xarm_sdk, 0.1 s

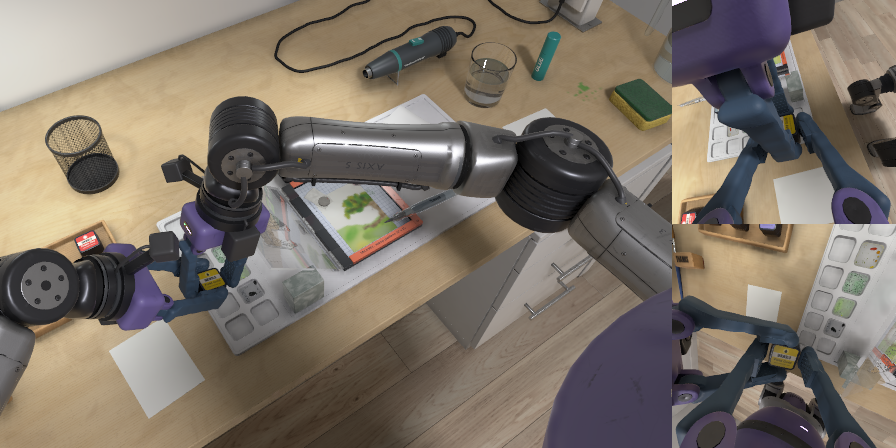R 552 85 129, 0 34 -94, 0 -94 -34, 39. L 552 95 128, 1 -72 -69, -100 -1 0, 31. Camera 204 158 726, 46 -34 -82, -56 -83 3
right.set_servo_cartesian([552.5, 85.1, 129.1, -160.1, 0.2, 0.1])
right.set_gripper_position(327)
left.set_servo_cartesian([552.2, 94.8, 128.3, -179.8, -46.2, -89.7])
left.set_gripper_position(267)

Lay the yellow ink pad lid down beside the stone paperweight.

right.set_servo_cartesian([552.6, 85.2, 128.3, -160.1, 0.2, 0.1])
right.set_gripper_position(157)
left.set_gripper_position(152)
